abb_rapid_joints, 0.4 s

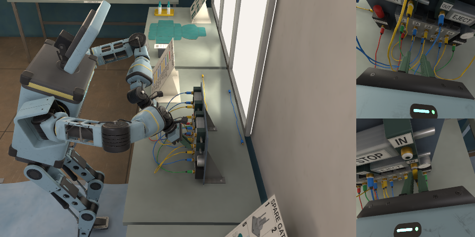R joints 126 31 -116 103 56 -61 87, 614 -145 199, 64 -1 -77, -1 -100 0, 12. L joints 128 16 -115 116 53 -75 111, 505 37 191, 65 0 -76, 0 -100 -1, 26. Torso joints 444. Base. Camera 536 -1289 1218, 2 80 -61, 100 -1 1
T_ROB_R: MoveAbsJ [126.4,30.8,-115.7,102.6,56.0,-60.8,86.6], vmax, fine, tool0;
T_ROB_R: g_MoveTo 12.1;
T_ROB_L: MoveAbsJ [127.8,15.9,-115.2,116.1,53.2,-75.0,110.6], vmax, fine, tool0;
T_ROB_L: g_MoveTo 26.1;
Set_torso [444.1];
Set_base [0.0,0.0,0.0];

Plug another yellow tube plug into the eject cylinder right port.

T_ROB_R: MoveAbsJ [125.3,30.0,-115.4,98.2,54.2,-58.9,85.3], vmax, fine, tool0;
T_ROB_R: g_MoveTo 0.1;
T_ROB_L: MoveAbsJ [127.5,15.9,-115.4,115.3,53.3,-74.4,110.1], vmax, fine, tool0;
Set_base [-0.2,0.0,0.0];
